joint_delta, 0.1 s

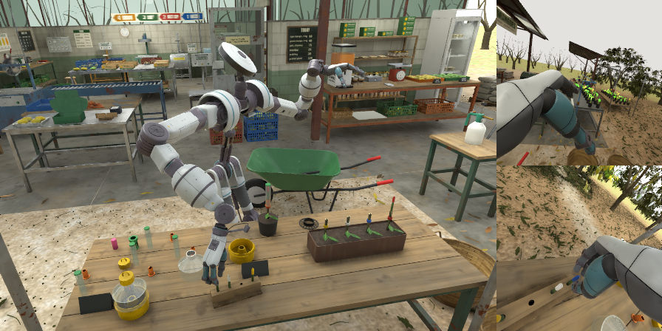R joints 17 93 -37 96 49 -65 114, 447 -812 127, 0 1 -100, 3 -100 -1, 22, tips 22 36 153, 34 79 155, 9 79 154. L joints 46 61 13 135 35 -89 84, 591 450 713, 81 -20 -55, -49 -75 -44, 119, tips 21 13 152, 30 -130 154, 6 -130 154. Torso joints 540. Base. Camera 1054 -1535 1041, -48 77 -42, 85 52 -2

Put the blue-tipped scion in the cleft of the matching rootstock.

R498483500491484500503490t500506500i500494500m500496500 L499500501500500500500500 B500500500
